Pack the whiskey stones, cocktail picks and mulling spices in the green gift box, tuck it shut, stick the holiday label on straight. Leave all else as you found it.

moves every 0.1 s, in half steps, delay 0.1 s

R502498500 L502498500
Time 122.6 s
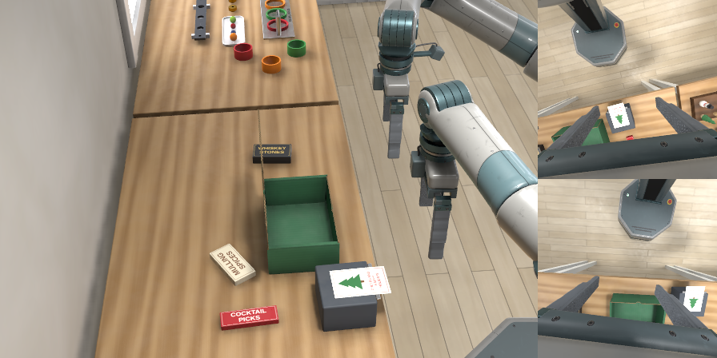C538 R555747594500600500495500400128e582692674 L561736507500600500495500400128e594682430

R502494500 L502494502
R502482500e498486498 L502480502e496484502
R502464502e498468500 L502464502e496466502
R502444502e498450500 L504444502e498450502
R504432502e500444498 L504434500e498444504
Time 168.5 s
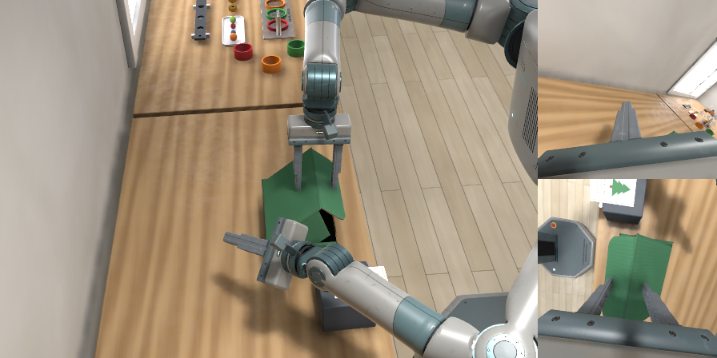C538 R513767579495600500400495496068e532688662 L463770539427536559528437573000e579751448

L464604538473488433500
L483600555475494431500
L506582578479506431500
L529566601485516433500
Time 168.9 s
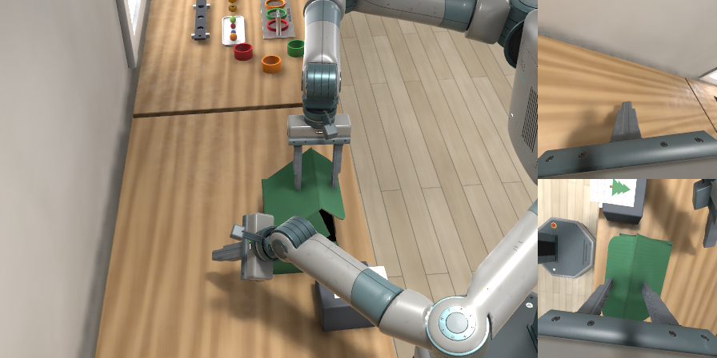C538 R513767579495600500400495496069e532688662 L458788548446569548500443582000e561747464

L548540620493526438500
L561520631499532444500
L565500631506534454500
L564488621510532461500
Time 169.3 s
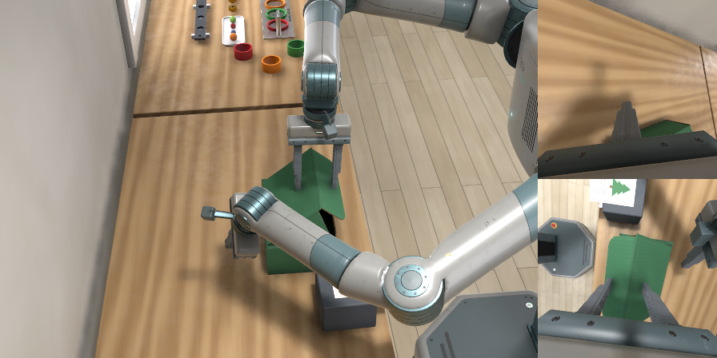C538 R513767579496600500400496496069e532688662 L468793571485583554495445583000e548743483

L562486587509522474500
L559488551505512486500
L555494519
L552498505
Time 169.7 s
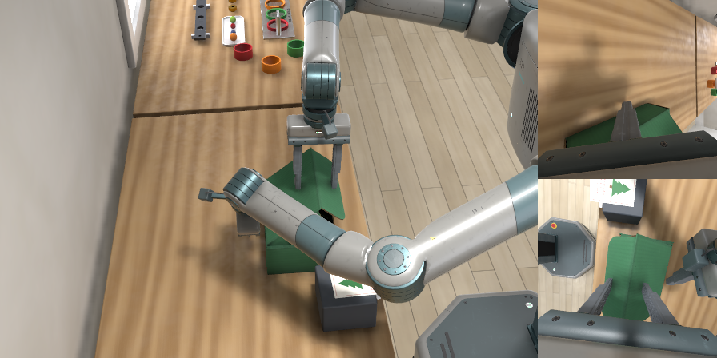C538 R513767579496600500400495496068e532688662 L477792581497582557497443582000e546743490

L536498500
L520500501
hold
hold
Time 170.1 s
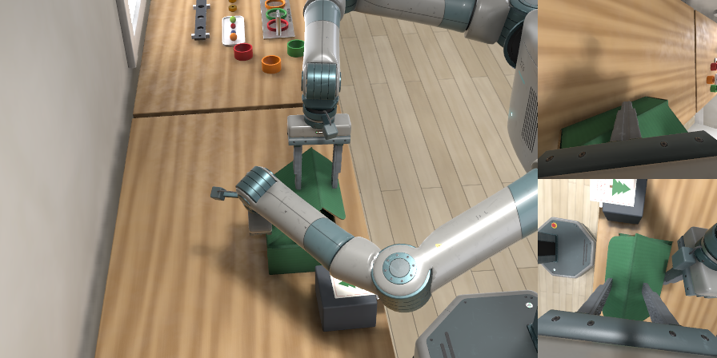C538 R513767579496600500400496496069e532688662 L480792580497582557497443582000e547744487

R496502502499502510490
R490504504499502518479
R488506505499500526500
R488508505499500526500
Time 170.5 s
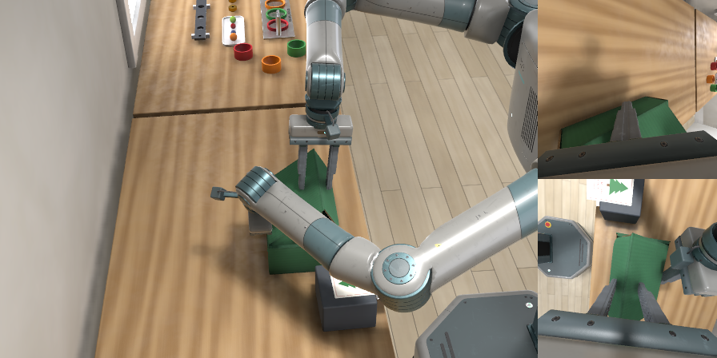C538 R512767579486599499401486496048e532687663 L481792581497582557497443582000e547744487

R494516502499500528500
R502524504500500530500
R510530503500500532500
R512530503500500534500e497504488
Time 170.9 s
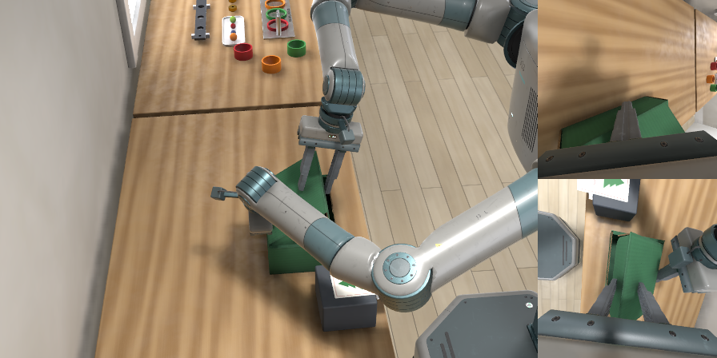C538 R512771580470595499405470496048e532686663 L481792581497582557497443582000e547744487

R512532501498500532500e497506482
R512530501500500530505e495510478
R512528501499500520500
R514524501500500508516
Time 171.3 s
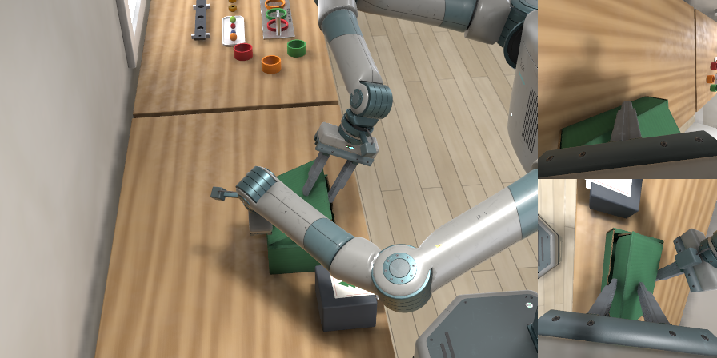C538 R514776580456590498410456496054e532687660 L481792581497582557497443582000e547744487

R516520501499502490500
R520514501501502478500
R522514501500500468500 L502498500
R520512501502500464500
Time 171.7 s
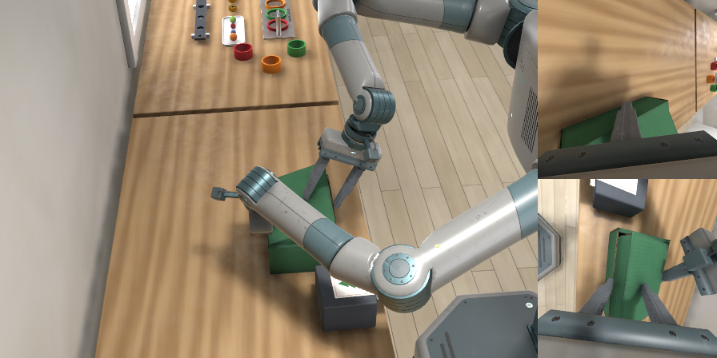C538 R516779580463593499407463497065e531690660 L481792581497582557497443582000e547745487

R516512501500500462500
R512510501500500462497
R508514500500500464500
R504516500500500464500
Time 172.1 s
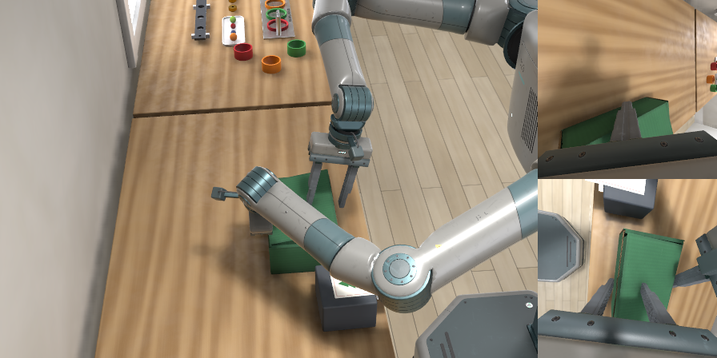C538 R518781580487599500401487497062e531693663 L481792581497582557497443582000e547745487

R502522500500500470500
R500524500501500476500
R500518500
hold
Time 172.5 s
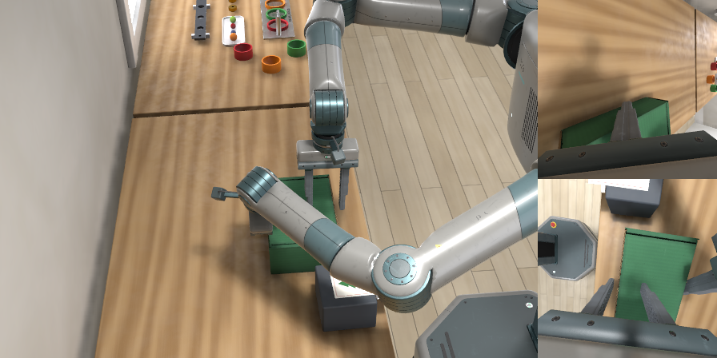C538 R518784580500600500400500497061e531697662 L481792581497582557497443582000e547745487

hold
hold
hold
R502484500 L495476486
R498462502500500498492 L495452472502500500500
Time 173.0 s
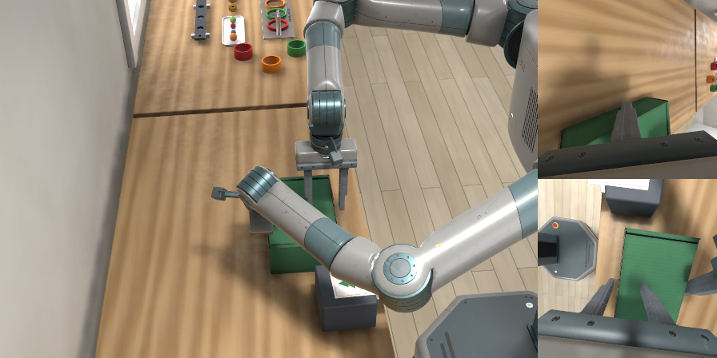C538 R518784580499600500400499497061e531697662 L481792581497582557497443582000e547744486

R484432505e506458506 L512420455508502504500
R468414508500500500476e506454504 L544402452516502509500
R445416513e506460504 L574400450525502513500
R425430518500500500480e504476500 L596410451531500512510
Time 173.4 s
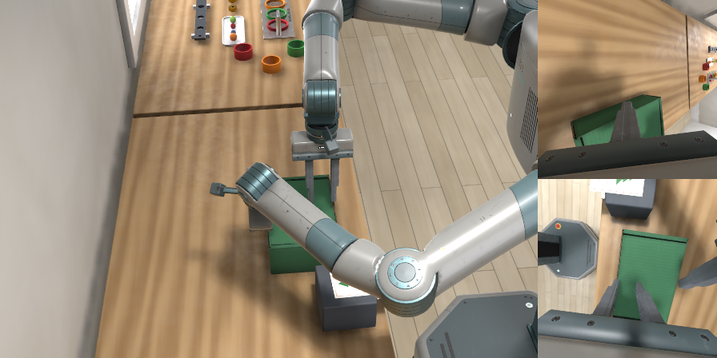C538 R515773581500600500400500497029e532690663 L484779573495579562499438579000e552741474

R409444521 L608428455534498508507
R407454523500500500492 L616444456536496506504
R421462518 L622458456538490504500
R443472515 L628470456538486504508
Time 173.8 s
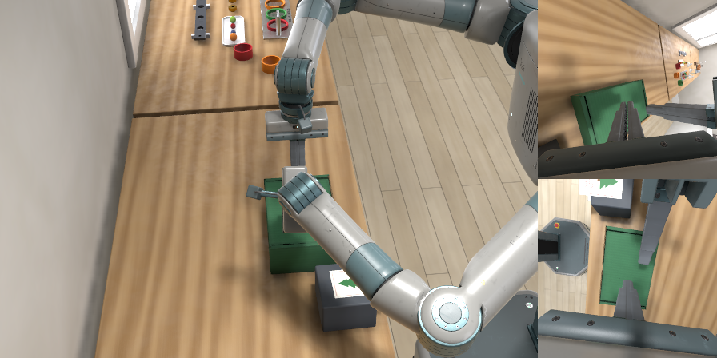C538 R499764584501600500400501497000e532688662 L502767565489565575502424565010e570746454

R468482508 L628482454538480502500
L626490452538474502506
L620500448540468502500
L611508444540464502507e686476411
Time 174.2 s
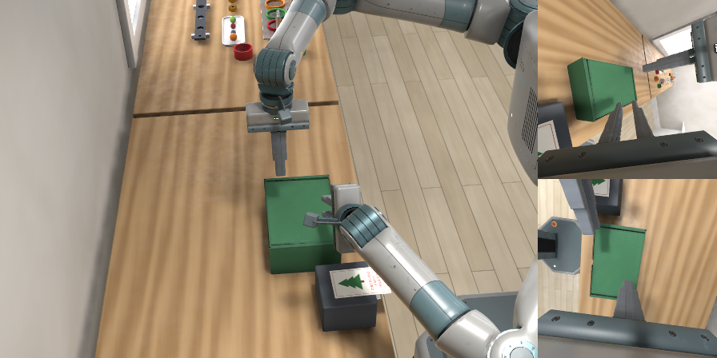C538 R494761585500600500400500497000e532687661 L525764555474544586495410544022e598750435

L599516445538460502500
L585520444536458502500
L570520452532462504505
L548516466524470505500
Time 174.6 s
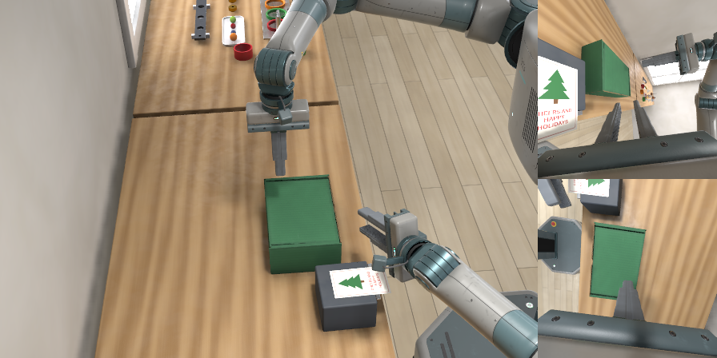C538 R494761585500600500400500497000e532687661 L539767546455527585489404525034e626741423

L531510480518480503500e568520499
L521510487514484501500e565546511
L517508489512484501500e565554517
L519510485510484503500e571556522
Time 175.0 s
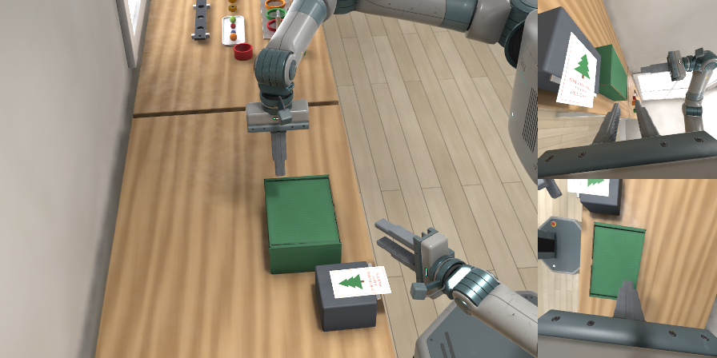C538 R493761585500600500400500497000e532687661 L544769542444516581489401512034e638746424

L519510485510484503500e571554524
L519514481510484503500
L526534467512482503500
L534560452512482503500
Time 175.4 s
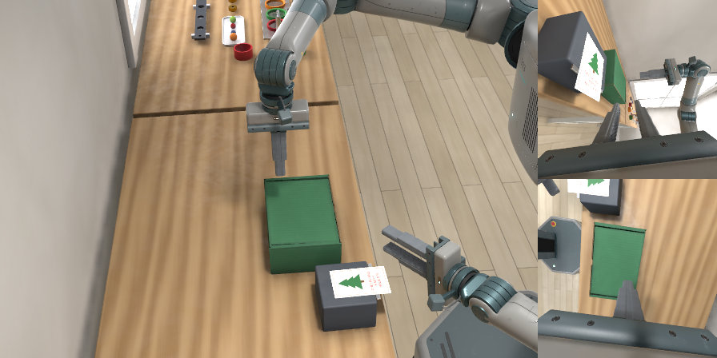C538 R494761585500600500400500497000e532687661 L548772538435509576490401504034e651753428

L531574448510486503500
L522570459
L511546477
L504522492
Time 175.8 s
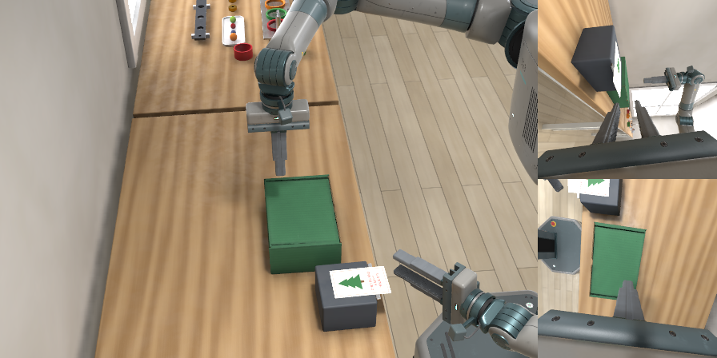C538 R494761585500600500400500497000e532687661 L552783530431505572492400498034e653748426

R502498504
hold
hold
hold
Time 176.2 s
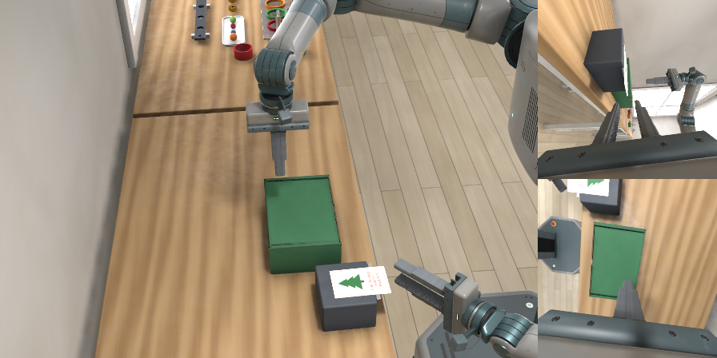C538 R494761585500600500400500497000e532687661 L552785530431505572492400499034e653748425

hold
hold
R500498504 L502498502
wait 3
R502486502 L484496501
